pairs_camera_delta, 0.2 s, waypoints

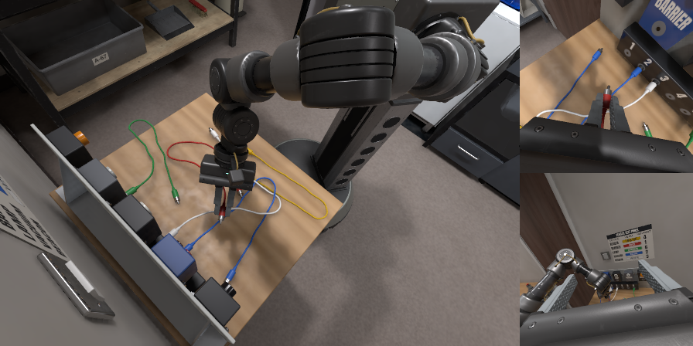R 1 -509 467, -37 82 -44, -93 -34 14, 110. L -83 82 646, -18 87 47, -98 -16 -7, 13. Base. Camera 699, 14 -49 -86

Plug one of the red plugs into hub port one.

R: position x=+0 y=+1 z=+0 rotation rx=+0.0 ry=+0.0 rz=+0.0 | L: position x=+5 y=+37 z=-16 rotation rx=-4.5 ry=+8.6 rz=+18.2 grip=-13 | base forward=+0 left=+0 turn_left=+0.0
